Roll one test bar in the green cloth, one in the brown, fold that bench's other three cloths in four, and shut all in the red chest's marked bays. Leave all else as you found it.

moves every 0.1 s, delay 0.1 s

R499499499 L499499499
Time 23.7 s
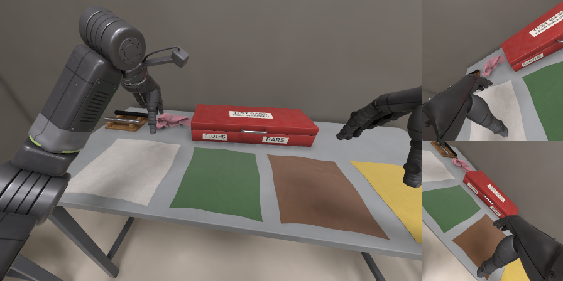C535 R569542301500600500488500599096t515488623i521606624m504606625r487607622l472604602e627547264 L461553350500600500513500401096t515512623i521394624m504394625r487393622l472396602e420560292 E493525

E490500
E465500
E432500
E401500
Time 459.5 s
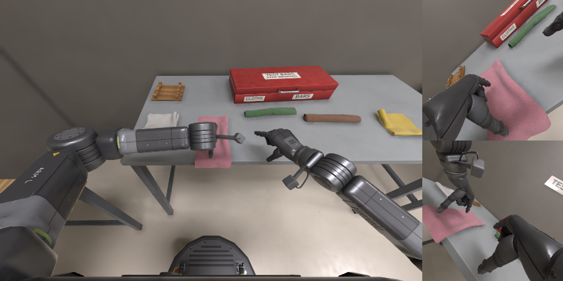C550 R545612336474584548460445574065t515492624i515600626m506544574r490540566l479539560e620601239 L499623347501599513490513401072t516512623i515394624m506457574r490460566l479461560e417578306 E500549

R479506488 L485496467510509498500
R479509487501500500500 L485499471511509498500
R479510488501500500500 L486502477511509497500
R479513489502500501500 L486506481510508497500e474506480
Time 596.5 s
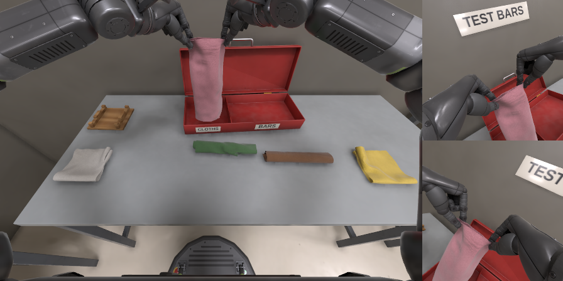C551 R508541378466586537474453585000t508541625i517550625m507545563r490543556l478542551e597535301 L484541375546581537486548413000t514461626i517448626m506455563r490457556l478458551e393533294 E500549

R500509506 L499510505500500499500
R500515503 L499515503
R500521501 L499520502
R500522501 L500522501
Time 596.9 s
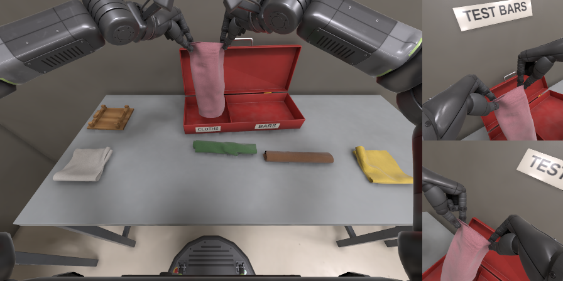C551 R508546381466586537475453585000t508541625i517550625m507545563r490543556l478542551e596537302 L483546379548580536487547413000t514461626i517448626m506455563r490457556l478458551e394536295 E500549

R500519500 L501520500
R501514499 L500514499
R501507499 L500506499
hold
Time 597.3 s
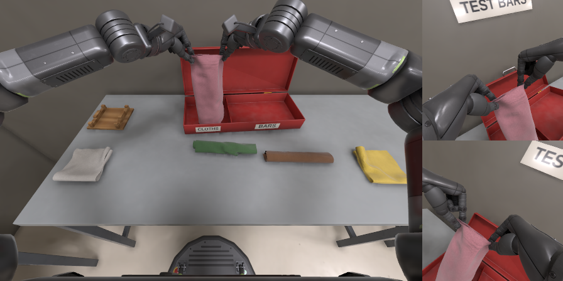C551 R508554382466586538475453585000t508541625i517550625m507545563r490543556l478542551e597542302 L483555380548580536487547413000t514461626i517448626m506455563r490457556l478458551e393541296 E500549

hold
hold
hold
hold
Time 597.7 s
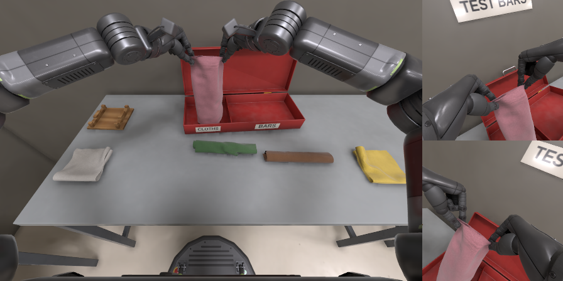C551 R508555382466586538475453585000t508541625i517550625m507545563r490543556l478542551e597542302 L483555380548580537487548413000t514461626i517448626m506455563r490457556l478458551e393541296 E500549

R499498498 L499498499
hold
hold
hold
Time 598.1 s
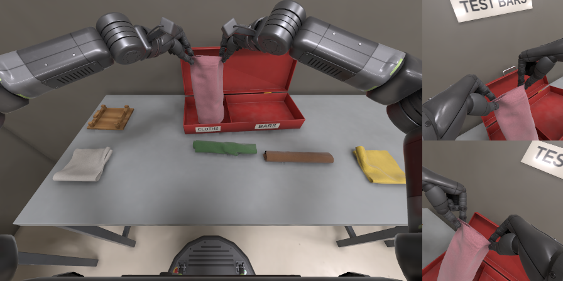C551 R508555382466586538475453585000t508541625i517550625m507545563r490543556l478542551e597542302 L483555380548580537487547413000t514461626i517448626m506455563r490457556l478458551e393541296 E500549

hold
hold
hold
hold
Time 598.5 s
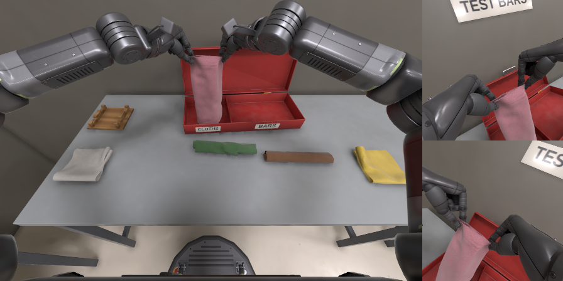C551 R508555382466586538475453585000t508541625i517550625m507545563r490543556l478542551e597542302 L483555380548580537487548413000t514461626i517448626m506455563r490457556l478458551e393541296 E500549

hold
hold
hold
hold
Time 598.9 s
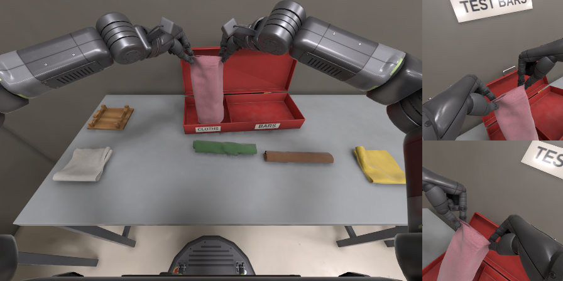C551 R508555382466586538475453585000t508541625i517550625m507545563r490543556l478542551e597542302 L483555380548580537487548413000t514461626i517448626m506455563r490457556l478458551e393541296 E500549

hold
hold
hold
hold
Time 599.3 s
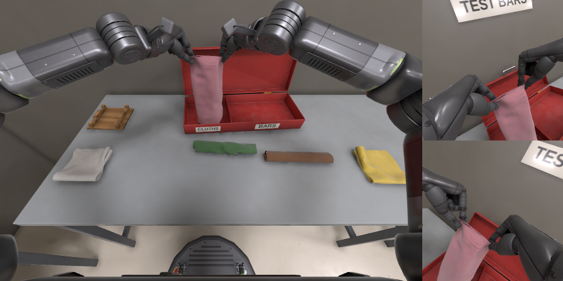C551 R508555382466586538475453585000t508541625i517550625m507545563r490543556l478542551e597542302 L483555380548580537487548413000t514461626i517448626m506455563r490457556l478458551e393541296 E500549

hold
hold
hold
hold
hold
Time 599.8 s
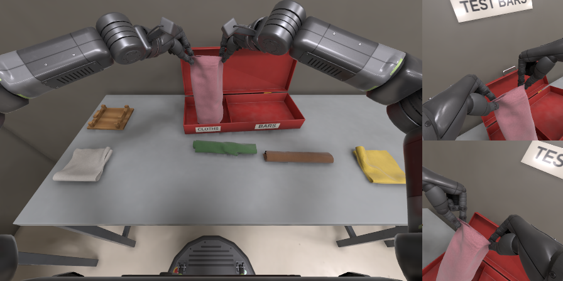C551 R508555382466586538475453585000t508541625i517550625m507545563r490543556l478542551e597542302 L483555380548580537487548413000t514461626i517448626m506455563r490457556l478458551e393541296 E500549

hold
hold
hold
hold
R500499504 L500499503
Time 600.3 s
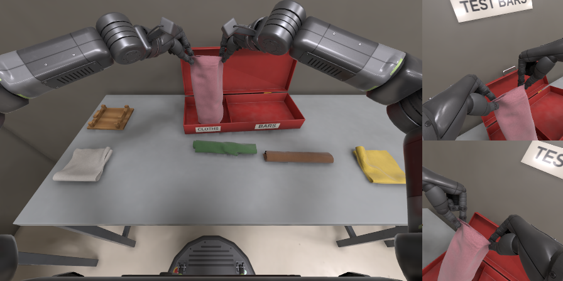C551 R508555382466586538475453585000t508541625i517550625m507545563r490543556l478542551e597542302 L483555380548580537487548413000t514461626i517448626m506455563r490457556l478458551e393541296 E500549

R500499509501500501500 L500499509501500500500
R499499516502500501500 L499499517502500500500e507498506
R499498523503500501500 L498499523502500500500e510497507
R498498528503500501500 L498497528503500499500e512498509
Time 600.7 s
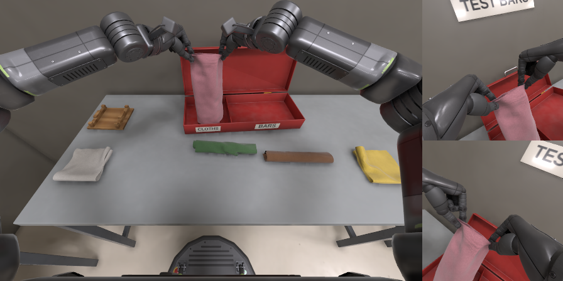C551 R507555388465585539476452584000t508541625i517550625m507545563r490543556l478542551e595543304 L483555386548579538487549414000t514461626i517448626m506455563r490457556l478458551e395541297 E500549

R499498531503501501500 L498498531504500499500e515501511
R498499533503501501500e478500510 L498498532504500500500
R498497532504500501500e478498509 L498497532503499500500
R498496529504500501500 L498496529504499499500
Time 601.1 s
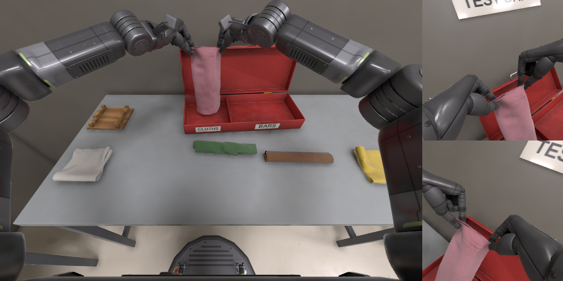C551 R506555402464583543477448582000t508541625i517550625m507545563r490543556l478542551e587544307 L482555400548577541487553416000t514461626i517448626m506455563r490457556l478458551e401541301 E500549

R499500525503500501500 L498500525
R499497518503500501500 L499497518503500499500
R500499511 L500499511
R501500504 L500501504
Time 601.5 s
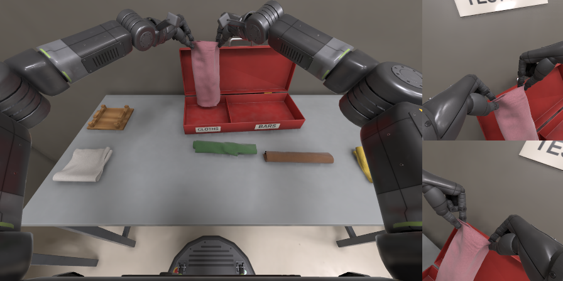C551 R506555412463581545477445580000t508541625i517550625m507545563r490543556l478542551e578544310 L481555410549575544488556418000t514461626i517448626m506455563r490457556l478458551e408541305 E500549

R500503499 L500502500
R501507497 L500507498
R501510497 L500510497499500500500
R500511498499500500500 L501511497
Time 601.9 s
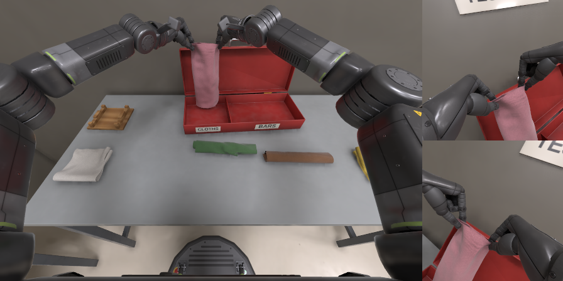C551 R506557413463581546477444580000t508541625i517550625m507545563r490543556l478542551e578545311 L481557411549575544488556418000t514461626i517448626m506455563r490457556l478458551e409542306 E500549

R500511497 L501511496499500501500
R500509493499500500500 L500509493499500501500
R501508489499500499500 L500508490
R502507485499500499500e510501497 L502508485499500500500
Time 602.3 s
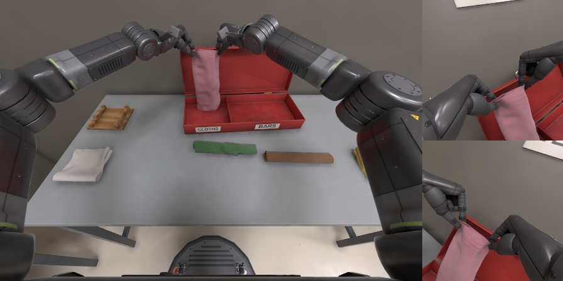C551 R506562411464582545477446581000t508541625i517550625m507545563r490543556l478542551e579548310 L481562409548576543487555417000t514461626i517448626m506455563r490457556l478458551e408544305 E500549

R502509481498500500500e514502495 L502509480498500500500
R502509479498500500500 L502508479498500500500
R501510479498500499500 L501510479498500500500
R501511480498500499500 L502512480498500500500
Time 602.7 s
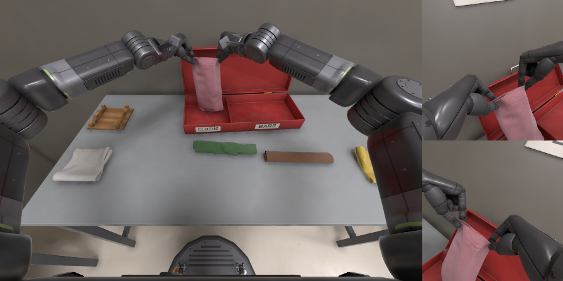C551 R507566404464583543477448582000t508541625i517550625m507545563r490543556l478542551e585549308 L482566402548577541488553416000t514461626i517448626m506455563r490457556l478458551e403547303 E500549

R501513481498500500500 L501513481498500501500
R502515481497500500500 L502515481498500501500
R502516480497500499500 L502516480497500500500e491507494
R501516480498500499500 L502517480497500500500
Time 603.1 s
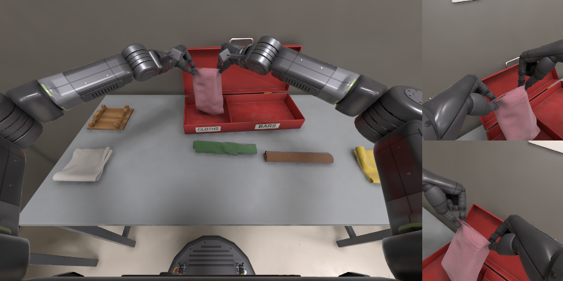C551 R507573395465585540476451584000t508541625i517550625m507545563r490543556l478542551e590552306 L482573394548579539487550414000t514461626i517448626m506455563r490457556l478458551e398552301 E500549

R501517480498500499500 L501516480498500500500
R501517479498499499500 L502517479498501501500
R502518478498499499500e510507494 L501518479498501501500
R502518478498499499500e509507494 L502519478498501501500
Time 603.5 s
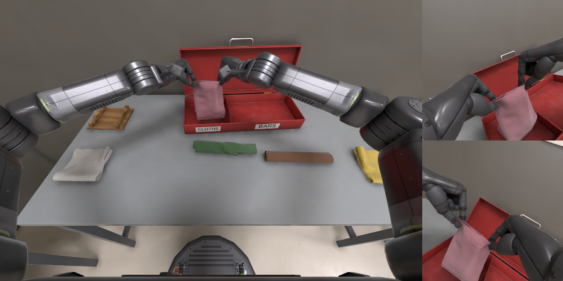C551 R508581387466586538475453585000t508541625i517550625m507545563r490543556l478542551e595557304 L483581385547580536487547413000t514461626i517448626m506455563r490457556l478458551e395556298 E500549

R502518479498500499500e507508495 L502518478498500501500
R501514483498500499500 L502513483
R501509488 L501509488499501501500
R500504494 L500504494
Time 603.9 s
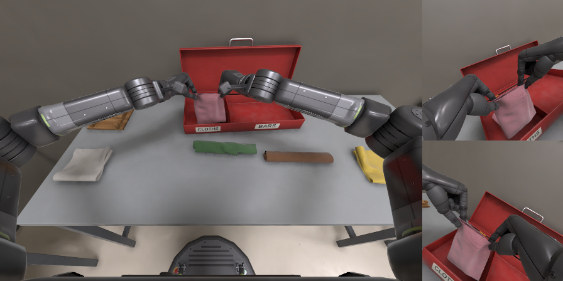C551 R508588379468588535474456586000t508541625i517550625m507545563r490543556l478542551e599561301 L483588377546582534486545412000t514461626i517448626m506455563r490457556l478458551e391561295 E500549

hold
R500499499
hold
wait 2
R501504495500500499500 L501505495
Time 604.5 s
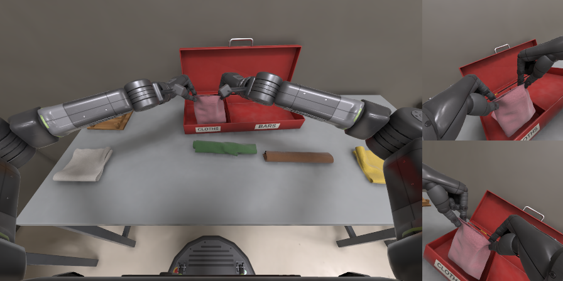C551 R508589378467588535474456586000t508541625i517550625m507545563r490543556l478542551e599561301 L483589377546582533485544412000t514461626i517448626m506455563r490457556l478458551e391561295 E500549

R501510491500500498500 L501510491499500501500
R501515490500499498500 L501514489499500502500
R501516491500499497500 L502516491499500503500
R501514497499499497500 L502515497499500504500
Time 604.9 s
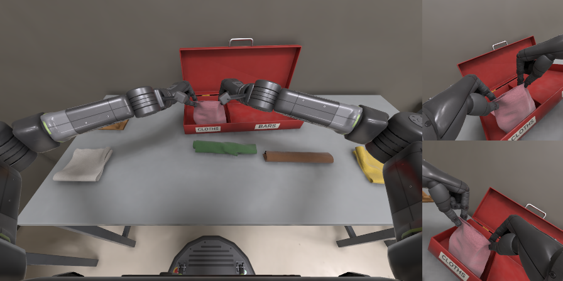C551 R509594375470589534472457586000t508541625i517550625m507545563r490543556l478542551e600563300 L483594373545583532484543411000t514461626i517448626m506455563r490457556l478458551e391563294 E500549

R500511503499499497500 L501511503500501505500
R500509509500498497500 L501508509500501505500e507494507
R500508513500497497500 L501507513500501506500
R500507515500497497500 L501507515500502506500
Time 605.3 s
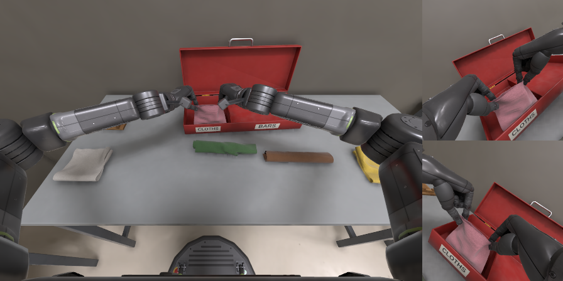C551 R509599378473590533468459586000t508541625i517550625m507545563r490543556l478542551e599564301 L484599376539587531480541411000t514461626i517448626m506455563r490457556l478458551e393564296 E500549

R500508516499497497500 L500508516500502507500
R499511516499497496500e488492508 L500509517500502507500
R499512518498496496500e485492509 L501512518499502507500
R499513519497495496500e483494509 L501513518498503508500
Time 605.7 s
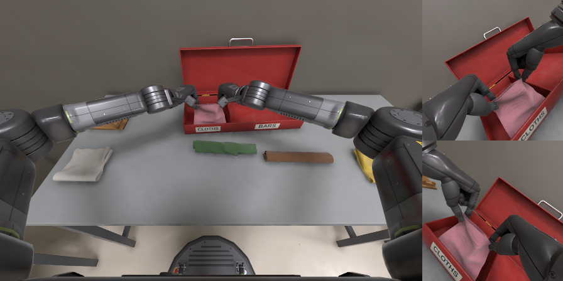C551 R508604385477592530462463585000t508541625i517550625m507545563r490543556l478542551e594562304 L484604383531591530473538412000t514461626i517448626m506455563r490457556l478458551e398561300 E500549

R500513519497495495500e481492510 L501513519498503508500
R500513518498496495500e480493510 L501514519498503508500
R499513517498497496500 L500514517497503507500
R499514516497497496500 L500513516498502506500
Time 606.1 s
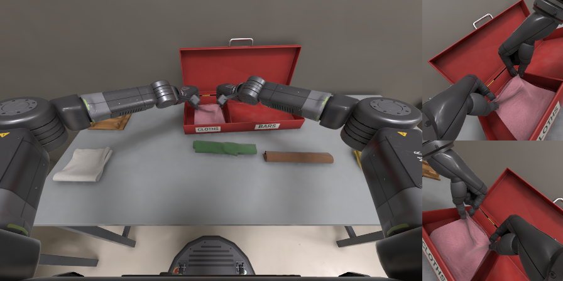C551 R508611394481595524454469583000t508541625i517550625m507545563r490543556l478542551e586559308 L484611392521595525465531412000t514461626i517448626m506455563r490457556l478458551e407557305 E500549

R499516515497497496500 L500515514498502506500
R498516513498498496500 L500516513497502506500
R498515512498498496500 L500515512498501505500
R499511509498498497500 L500512509499501504500
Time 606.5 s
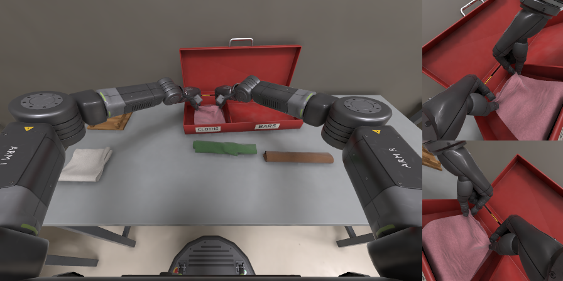C551 R508619400486597519449476582000t508541625i517550625m507545563r490543556l478542551e577561311 L483618399513597520460524412000t514461626i517448626m506455563r490457556l478458551e416557309 E500549

R500508505499499498500 L500508505499501503500
R500503502 L500502502
hold
hold
